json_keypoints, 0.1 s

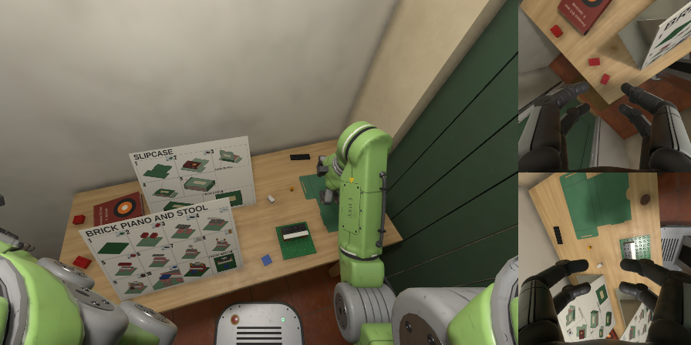R 451 -196 305, 26 0 -97, -97 -1 -26, 40, tips 18 -28 131, 18 28 130, -18 28 130, -18 -28 131. L 265 611 302, 0 0 -100, -41 -91 0, 45, tips 18 31 146, 18 -30 147, -18 -30 147, -18 30 147. Base. Head 0 55. Camera 103 1 867, 57 0 -82, 0 -100 0
{"right": {"points": [420.2, -196.6, 420.9, 480.2, -196.1, 312.8, 422.5, -196.8, 297.3], "thumb": [18.4, -27.7, 130.8], "index": [18.4, 27.9, 130.3], "middle": [-18.4, 27.8, 130.3], "ring": [-18.4, -28.2, 130.7]}, "left": {"points": [264.8, 610.9, 422.0, 251.6, 581.1, 302.0, 278.6, 640.3, 302.0], "thumb": [18.4, 30.6, 146.5], "index": [18.4, -30.4, 146.7], "middle": [-18.4, -30.4, 146.7], "ring": [-18.4, 30.4, 146.7]}, "base": [0.0, 0.0, 0.000], "head": [0.000, 0.961]}

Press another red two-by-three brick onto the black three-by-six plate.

{"right": {"points": [420.4, -196.6, 420.7, 480.4, -196.1, 312.6, 422.6, -196.8, 297.1], "index": [18.4, 28.0, 130.3], "middle": [-18.4, 27.9, 130.2], "ring": [-18.4, -28.2, 130.6]}, "left": {"points": [218.6, 630.3, 403.8, 203.7, 600.6, 283.9, 233.4, 659.1, 283.7], "thumb": [18.4, 30.4, 146.4], "index": [18.4, -30.4, 147.0], "middle": [-18.4, -30.4, 147.0], "ring": [-18.4, 30.4, 147.0]}, "base": [0.2, 0.0, 0.001], "head": [0.002, 0.960]}
